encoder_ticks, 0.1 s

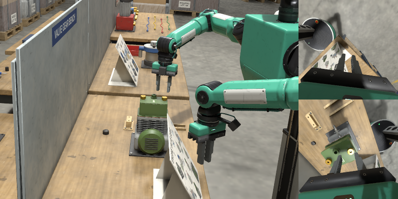R joints 47 88 -62 130 -101 79 163, 384 -421 294, 1 0 -100, -86 51 0, 40. L joints 108 67 -121 125 -92 74 -11, 452 323 320, -1 0 -100, 92 39 -1, 19. Torso joints 789. Base. Camera 924 1455 933, -23 -91 -34, -97 23 6
2582,3054,1343,3525,901,2945,3903,40,3277,2806,666,3470,997,2887,1927,19,789,0,0,2048

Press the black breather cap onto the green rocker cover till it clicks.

2605,3019,1370,3439,930,2992,3835,43,3276,2804,666,3468,998,2887,1927,19,789,0,0,2048
